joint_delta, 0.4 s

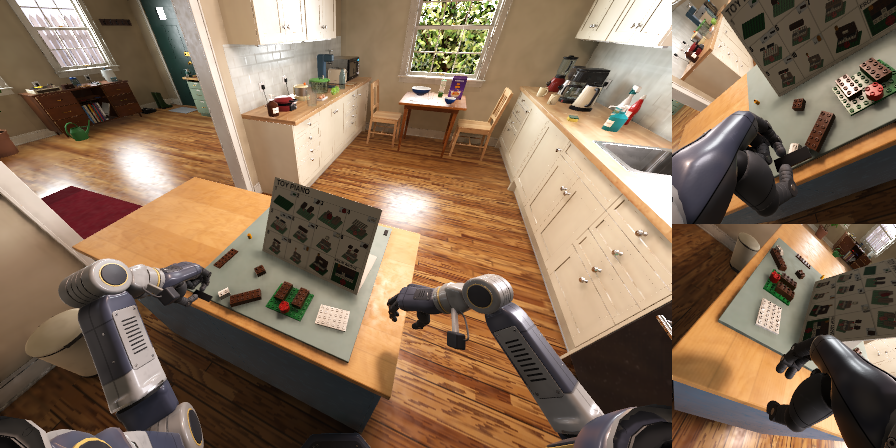R joints 83 40 -89 110 65 -77 -38, 395 -193 964, 0 0 -100, 52 85 0, 38, tips 15 20 124, 23 73 125, 6 73 125, -10 40 66, -22 39 60. L joints 43 24 -8 104 32 -101 -39, 449 357 1017, 0 1 -100, -95 30 0, 4, tips 17 -32 107, 18 -59 108, 6 -44 67, -10 -42 59, -22 -41 54. Torso joints 685. Base. Camera 116 -5 1554, 75 -1 -66, -1 -100 0

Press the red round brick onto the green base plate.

R500500500499501500499501t499501500i500502500r500500500l500500500 L500500500500499500501496t500499499i501504498m500500499r500500500l500500500 B500500500
